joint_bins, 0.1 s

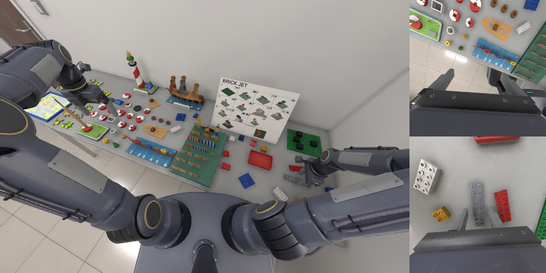R joints 56 20 10 117 -34 31 -94, 282 -460 40, 0 0 -100, 96 -28 0, 46. L joints 10 12 -16 77 -15 83 -24, 415 454 308, 0 0 -100, 0 -100 0, 110. Torso joints 474. Base. Camera 43 4 716, 56 3 -83, 6 -100 0

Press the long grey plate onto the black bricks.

128 128 128 128 128 128 128 106 128 128 128 128 128 128 128 255 128 128 128 128
